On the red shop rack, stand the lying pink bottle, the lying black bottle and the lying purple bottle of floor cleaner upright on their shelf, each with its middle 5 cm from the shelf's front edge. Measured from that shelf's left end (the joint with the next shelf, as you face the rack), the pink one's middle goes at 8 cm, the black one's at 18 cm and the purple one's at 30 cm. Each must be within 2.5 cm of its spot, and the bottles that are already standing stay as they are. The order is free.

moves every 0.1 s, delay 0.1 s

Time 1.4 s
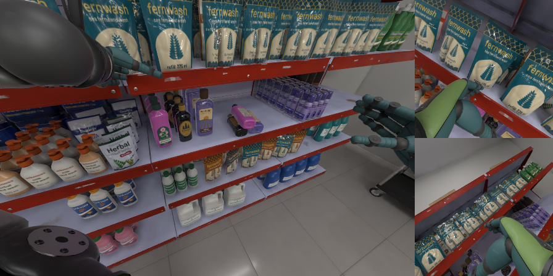C537 R581537313419492558557464574096t515488623i521606624m504606625r487607622l472604602e600626227 L459521345543542580587504451096t515512623i521394624m504394625r487393622l472396602e381508271

hold
L502501500500501498500
L506502500499502494500
L513504499496503487500
L520507498494505480500
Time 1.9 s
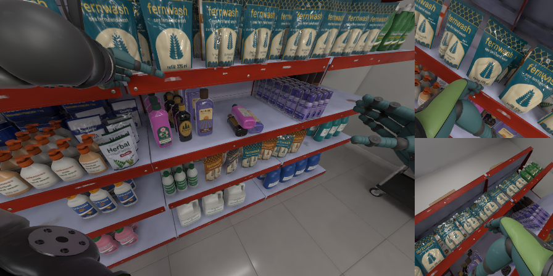C537 R581537313419492558557464574096t515488623i521606624m504606625r487607622l472604602e600626227 L462522345549539578586494449096t515512623i521394624m504394625r487393622l472396602e380509273

L526509495492506473500
L529510493489506468500
L531509491487505466500
L531508489485503465500
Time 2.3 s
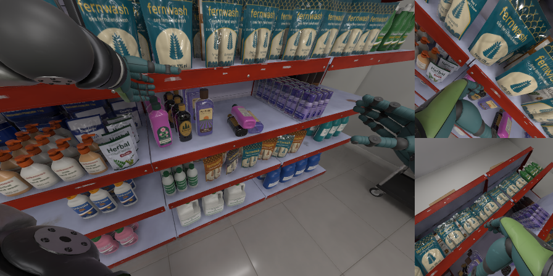C537 R581537313419492558557464574096t515488623i521606624m504606625r487607622l472604602e600626227 L476525342569522568568449447096t515512623i521394624m504394625r487393622l472396602e380513280

L529506486483502464500
L528503485481502464500
L527501485479501466500
L526499484477500466500
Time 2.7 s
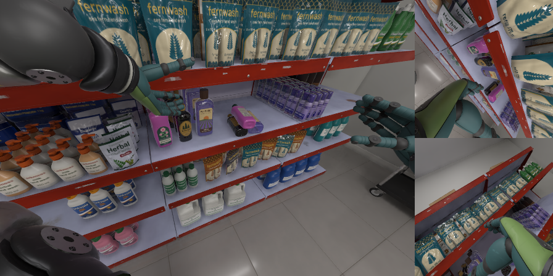C537 R581537313419492558557464574096t515488623i521606624m504606625r487607622l472604602e600626227 L489526335577501564528410467096t515512623i521394624m504394625r487393622l472396602e380516284

L523498484478500468500
L519497486480500472500
L515496490484500479500
L510496493489500487500
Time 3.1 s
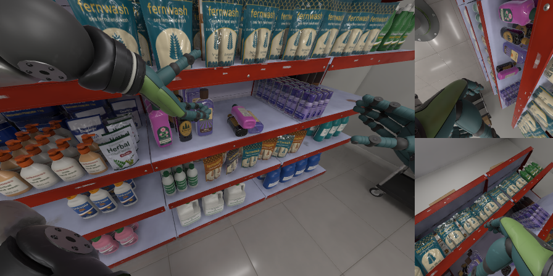C537 R581537313419492558557464574096t515488623i521606624m504606625r487607622l472604602e600626227 L497524330573488567487401497096t515512623i521394624m504394625r487393622l472396602e380518287

L505498496494500493500
hold
hold
L500501501500501500500
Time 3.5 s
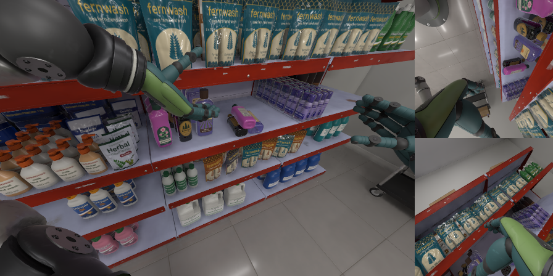C537 R581537313419492558557464574096t515488623i521606624m504606625r487607622l472604602e600626227 L498523329573487568481402502096t515512623i521394624m504394625r487393622l472396602e380518287

L500503502498503498500
L501506504496505495500
L504510506493509490500
L506514507491514484500
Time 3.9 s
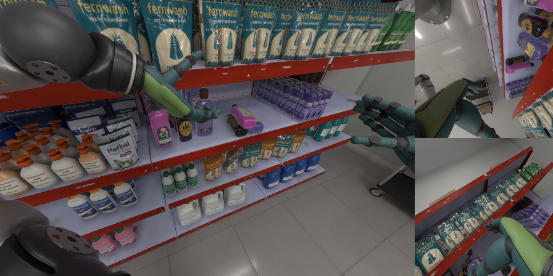C537 R581537313419492558557464574096t515488623i521606624m504606625r487607622l472604602e600626227 L499526330577485562473404510096t515512623i521394624m504394625r487393622l472396602e378527292

L508517509489517478500
L509518509488517473500
L510516507489515470500
L510515507490512468500
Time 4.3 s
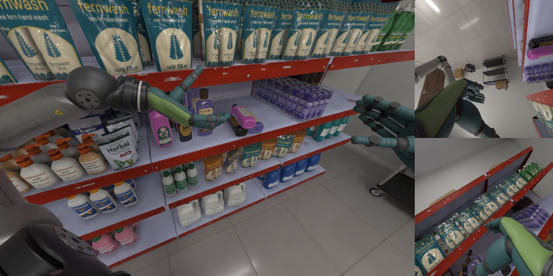C537 R581537313419492558557464574096t515488623i521606624m504606625r487607622l472604602e600626227 L504532333580463547444425535096t515512623i521394624m504394625r487393622l472396602e376560300

L509514508490508467500
L508513508489505468500e523580504
L509513507489502469500e536590501
L510514506489499471500
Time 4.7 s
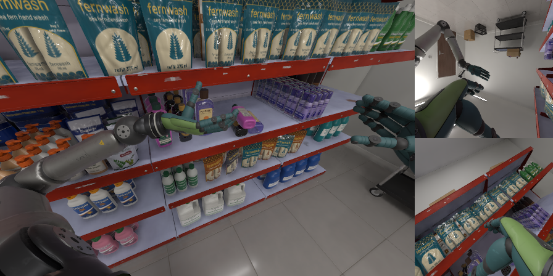C537 R581537313419492558557464574096t515488623i521606624m504606625r487607622l472604602e600626227 L507538337558436550420466550096t515512623i521394624m504394625r487393622l472396602e386594301

L512515504487497472500
L513517503485495473500
L516518502482493475500
L519519500480493476500
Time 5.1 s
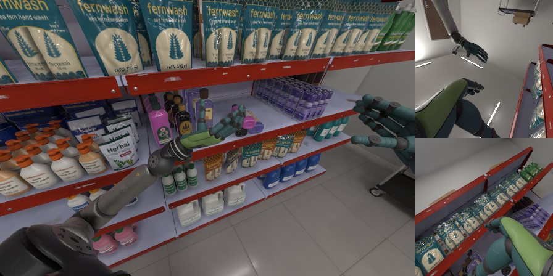C537 R581537313419492558557464574096t515488623i521606624m504606625r487607622l472604602e600626227 L512545339526432568412513545096t515512623i521394624m504394625r487393622l472396602e411627292

L523519504477491479500
L527520513473490483500e558522492
L529523524473491488500e558514500
L530523531475493494500
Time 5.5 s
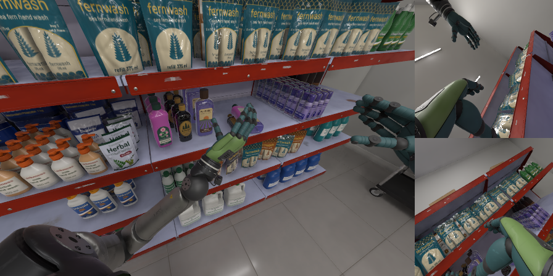C537 R581537313419492558557464574096t515488623i521606624m504606625r487607622l472604602e600626227 L522555345499459591415549521096t515512623i521394624m504394625r487393622l472396602e439639286

L528523535477494498500
L526522535479495501500
L525521534480497503500e526488525
L523521533481497504500e517482534
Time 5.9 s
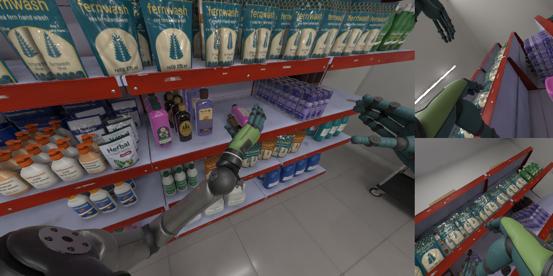C537 R581537313419492558557464574096t515488623i521606624m504606625r487607622l472604602e600626227 L534566360491490599414552497096t515512623i521394624m504394625r487393622l472396602e455636294

L522521533480497505500e514478537
L522521532479498505500e514474538
L522521533477499506500e518473534
L523522534474500507500e520467535
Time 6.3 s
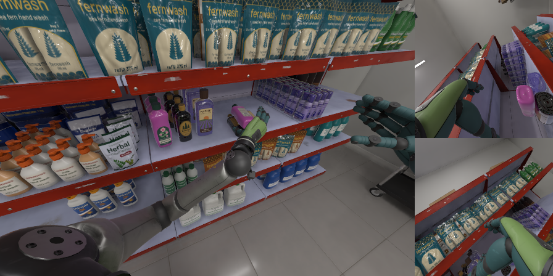C537 R581537313419492558557464574096t515488623i521606624m504606625r487607622l472604602e600626227 L544577374487521597411540479096t515512623i521394624m504394625r487393622l472396602e462626309

L525520534471502508500e518459539
L523517535468505509500e519454538
L519511531469508508500e517454532
L515504524472509507500e512455528
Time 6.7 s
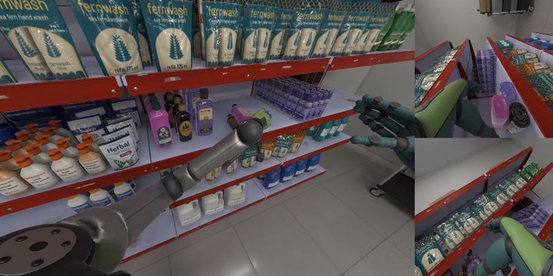C537 R581537313419492558557464574096t515488623i521606624m504606625r487607622l472604602e600626227 L555587388486560579405515472096t515512623i521394624m504394625r487393622l472396602e470607325

L510500517479508505500e510464519
L506498511486507503500
L503498504493505501500
hold
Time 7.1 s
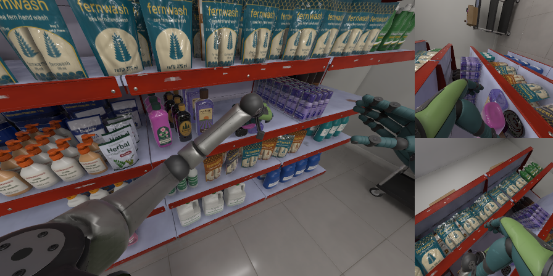C537 R581537313419492558557464574096t515488623i521606624m504606625r487607622l472604602e600626227 L558587392489576565402504479096t515512623i521394624m504394625r487393622l472396602e474595331

L500500501
hold
hold
L499502506499500500500t500497501i500501500m500501500r500502500l500501501
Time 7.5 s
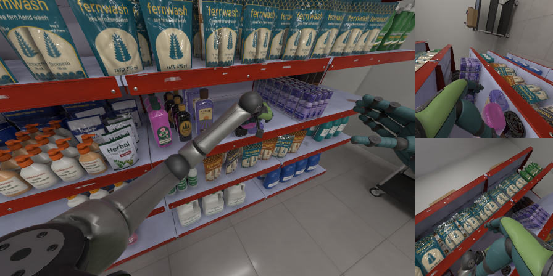C537 R581537313419492558557464574096t515488623i521606624m504606625r487607622l472604602e600626227 L558587393490576565402504480096t515512623i521394624m504394625r487393622l472396602e474595331

L497505514498500500500t500491502i500505501m500503500
L495508524497500500500t500496501i500502501m500502500
L493511533497500500500t500502499i500499500
L493511536497500500500t500505499
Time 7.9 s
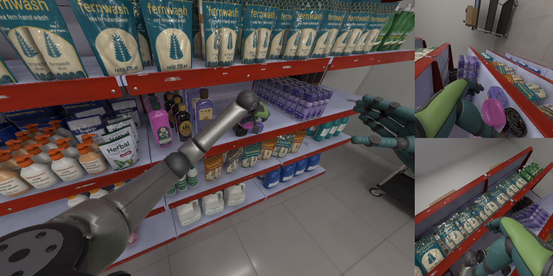C537 R581537313419492558557464574096t515488623i521606624m504606625r487607622l472604602e600626227 L555591405489579561402502479096t515508624i521396625m504396625r488395622l472397603e474593332

L493511536497500500500
L494509532498501500500
L494507528
L495505525500500500500
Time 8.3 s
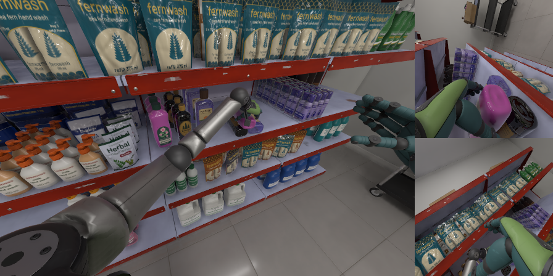C537 R581537313419492558557464574096t515488623i521606624m504606625r487607622l472604602e600626227 L553595417490580559402502480096t515511624i521396625m504396625r488395622l472397603e476586334

L495504523t500495501i500503501m500503500r500503500
L497503517t500489501i500508501m500508500r500508500l500505502
L498502511t500487500i500511500m500512500r500512500l500507504
L499501505t500489500i500510500m500512500r500512500
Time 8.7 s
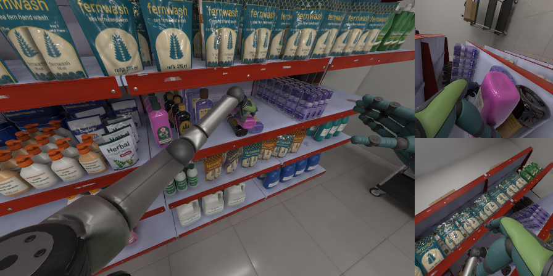C537 R581537313419492558557464574096t515488623i521606624m504606625r487607622l472604602e600626227 L551596425489580558402501480081t515501625i521405626m504404625r488403622l472401605e479581335

Lt500502500i500510499m500512500r500512500l501505503
Li500506500m500499500r500512500l501507503
L500500500t500479500i500506501m500503500r500502500l501507502
Lt502457495i499512500m500506499r500497500
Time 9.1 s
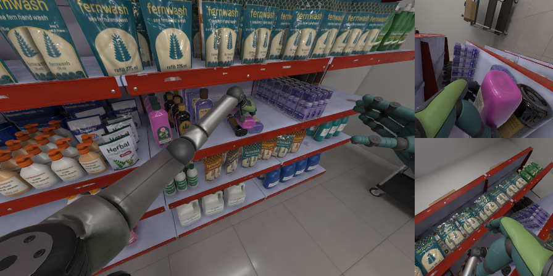C537 R581537313419492558557464574096t515488623i521606624m504606625r487607622l472604602e600626227 L551596425489580559402501480076t515501625i521411626m504409625r488415622l473410609e479581335

Lt504445488i499521499m500513498r500498500
Lt503451489i499525499m500515499r500508500
Li500528498m500518498l499501501
hold
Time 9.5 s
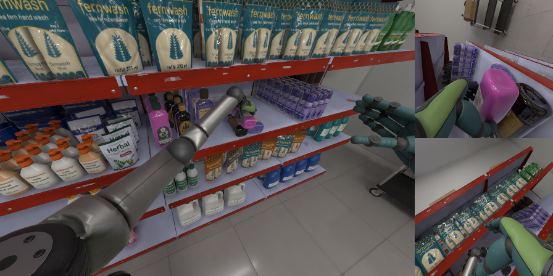C537 R581537313419492558557464574096t515488623i521606624m504606625r487607622l472604602e600626227 L551596425489580559402502480071t517494625i520408625m504408625r487413622l473411609e479581335

Lm501517498r501508499
Lr501508499
hold
L500499499501500500500t500453488r501508500
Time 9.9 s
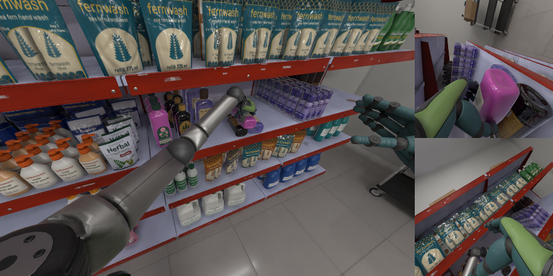C537 R581537313419492558557464574096t515488623i521606624m504606625r487607622l472604602e600626227 L551596425489580559402502480070t517494625i521409625m504408625r487413621l472412610e479581335

L500497497502500500500
L501494492504500501500
L503491484507500502500
L505490476510500502500
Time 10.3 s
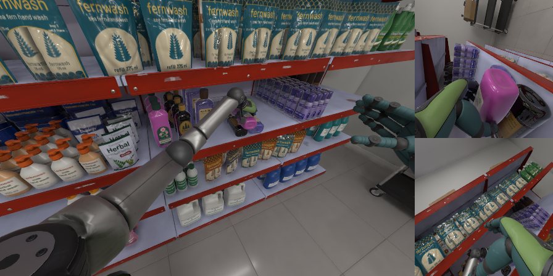C537 R581537313419492558557464574096t515488623i521606624m504606625r487607622l472604602e600626227 L552595420488575565402501480070t518494625i521409625m504408625r488413622l472412610e476586334

L506490470510500501500
L505493472509500501500
L505494478507500501500
L502496487504500501500
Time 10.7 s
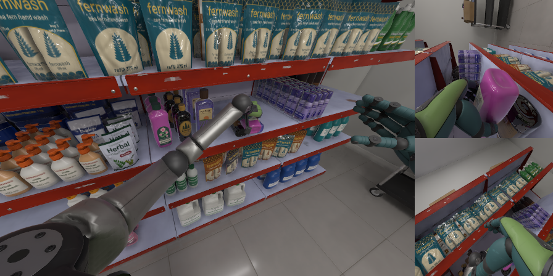C537 R581537313419492558557464574096t515488623i521606624m504606625r487607622l472604602e600626227 L554592411487567573402502480070t518494625i521409625m504408625r488414622l472412610e472594332

L501497495t498453488
hold
hold
hold
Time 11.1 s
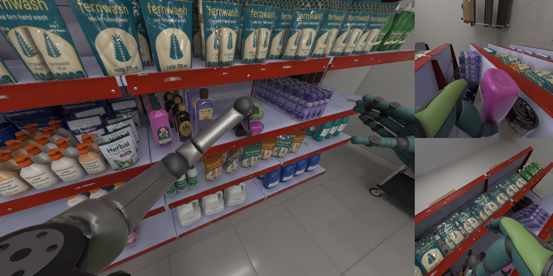C537 R581537313419492558557464574096t515488623i521606624m504606625r487607622l472604602e600626227 L554592409487566574402502480070t518494625i521409625m504408625r488414622l472412610e472595332

hold
L497498493502500501500
L494497485504500502500
L488497473508501503500t497453488
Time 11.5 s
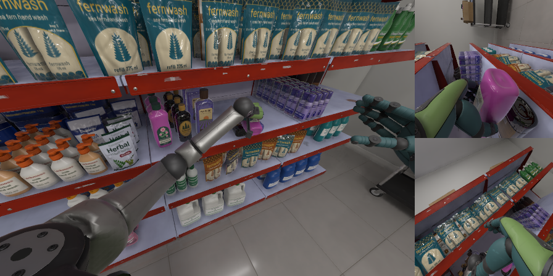C537 R581537313419492558557464574096t515488623i521606624m504606625r487607622l472604602e600626227 L553592407486564576402501480070t518494625i521409625m504408625r488414622l472412610e470597331

L484497463511502504500
L480498456513501505500
L478497455515501505500
L474498457515501505500
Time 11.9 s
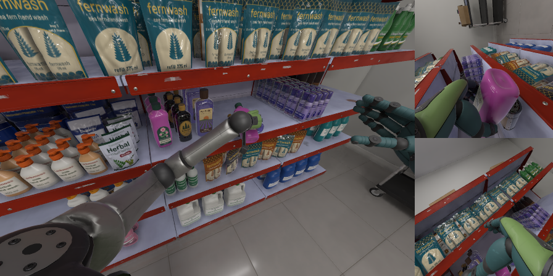C537 R581537313419492558557464574096t515488623i521606624m504606625r487607622l472604602e600626227 L545590389484547587401499483070t517494625i521409625m504408625r488413622l472412610e457607327

L469498462516501504500
L464498467517501504500
L460498471517500504500
L458498473518500504500
